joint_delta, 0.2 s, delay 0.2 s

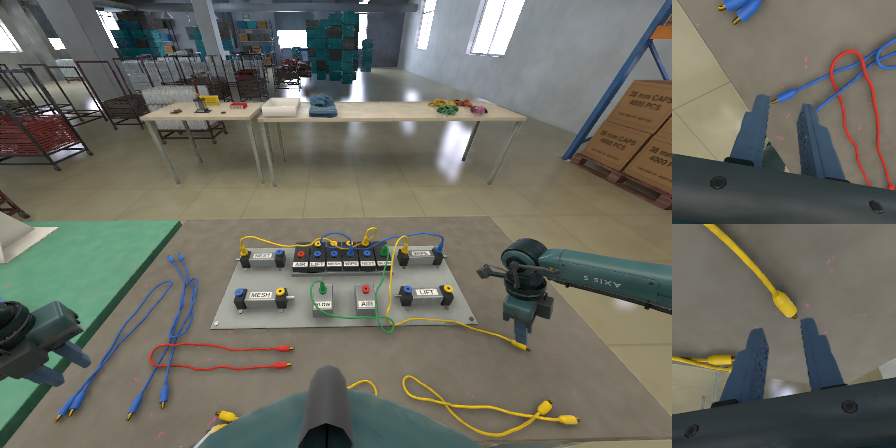R joints 77 69 -105 97 -103 87 -9, 349 -448 58, -31 -27 -91, 65 -76 0, 28. L joints 22 111 -50 125 93 -59 -108, 269 450 152, -1 0 -100, 77 -64 -1, 24. Torso joints 426. Base. Head -2 39. Camera 115 -2 585, 78 -2 -63, -3 -100 0

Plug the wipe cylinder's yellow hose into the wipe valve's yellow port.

R475388471389505595520500 B500500500 E500500
